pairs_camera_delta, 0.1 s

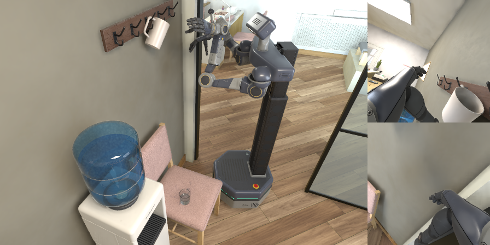R 107 -498 1673, -18 86 47, -98 -19 -1, 96, tips 15 -12 123, 21 106 124, 4 106 125, -13 107 122, -28 104 102. L 16 -501 1243, -97 25 -5, -5 -2 100, 96, tips 15 25 116, 21 -118 117, 4 -118 118, -13 -119 114, -28 -113 96. Camera 1873, -2 -79 -62

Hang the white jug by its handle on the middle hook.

done
